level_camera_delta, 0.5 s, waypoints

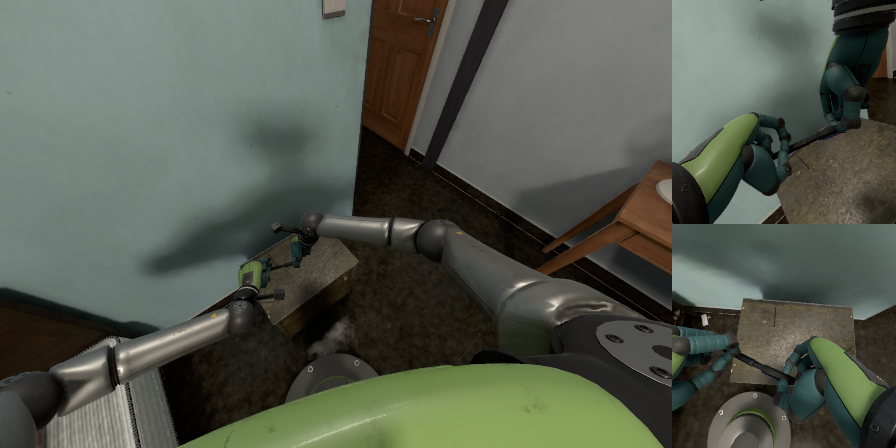R -145 725 346, -19 79 -58, -29 52 80, 1, tips 18 35 107, 19 56 107, 6 45 63, -10 43 56, -22 42 51. L -234 720 321, 12 90 43, 31 37 -87, 0, tips 18 -42 105, 24 -50 105, 6 -45 63, -10 -43 56, -22 -42 51. Camera 949, 0 81 59, 100 0 0

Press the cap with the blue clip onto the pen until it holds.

R500500500500500500499t502513492i502490495m500500500r500500500l501500500 L499495498500500500501t503484491i498512494m500500499r500500500l500500500
